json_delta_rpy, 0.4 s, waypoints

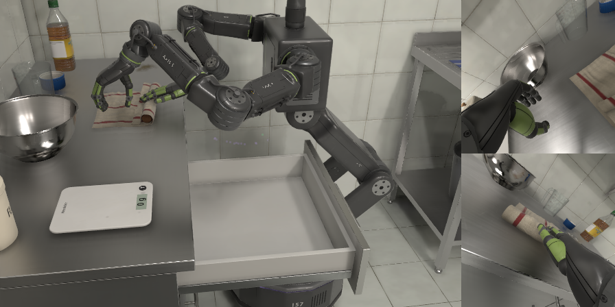R 438 22 893, 32 4 -95, 94 -11 31, 30, tips 56 104 74, 27 144 97, 4 153 102, -18 146 96, -40 126 81. L 578 251 1041, -1 0 -100, -100 1 1, 46, tips 15 -16 124, 21 -77 126, 4 -77 125, -13 -78 122, -28 -80 109. Base. Camera 379 1450 1572, -9 -86 -51, -99 10 -1

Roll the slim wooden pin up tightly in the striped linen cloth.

{"right": {"position": {"x": 21.5, "y": -2.0, "z": -8.2}, "rotation": {"roll": 0.5, "pitch": 1.4, "yaw": 0.1}, "grip": 0.30, "thumb": {"thumb_x": 0.6, "thumb_y": 0.3, "thumb_z": 0.2}, "index": {"index_x": -0.1, "index_y": -0.2, "index_z": 0.3}, "middle": {"middle_x": 0.0, "middle_y": -0.1, "middle_z": 0.0}, "ring": {"ring_x": 0.0, "ring_y": -0.9, "ring_z": 1.3}, "little": {"little_x": 1.0, "little_y": -7.6, "little_z": 9.6}}, "left": {"position": {"x": 0.4, "y": -0.2, "z": -0.1}, "thumb": {"thumb_x": 0.2, "thumb_y": -0.4, "thumb_z": -0.1}, "index": {"index_x": 0.0, "index_y": 0.1, "index_z": 0.0}, "middle": {"middle_x": 0.0, "middle_y": -0.1, "middle_z": 0.1}, "ring": {"ring_x": 0.0, "ring_y": -0.1, "ring_z": 0.0}, "little": {"little_x": 0.0, "little_y": -0.2, "little_z": 0.0}}}
